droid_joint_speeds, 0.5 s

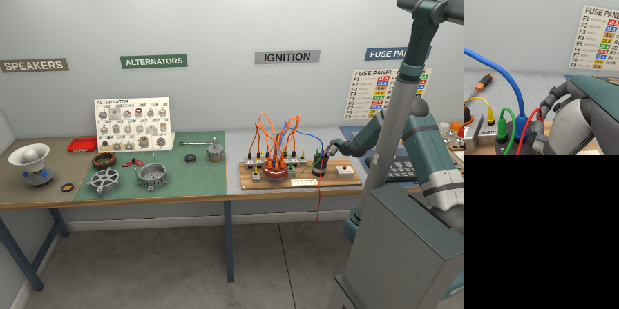R joints -78 48 100 -24 44, 168 670 996, -33 49 -81, 72 69 12, 0, tips 20 36 106, 21 56 108, 6 45 63. Torso joints 745. Base. Camera -700 -343 1895, 28 76 -58, 93 -36 -2

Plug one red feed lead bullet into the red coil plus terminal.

[0.01, -0.04, 0.00, 0.04, 0.00, 0.94, -0.001, -0.018, 0.006, -0.003, 0.021, 0.007, 0.000, -0.001, 0.005, 0.001, 0.000, 0.000, 0.002]
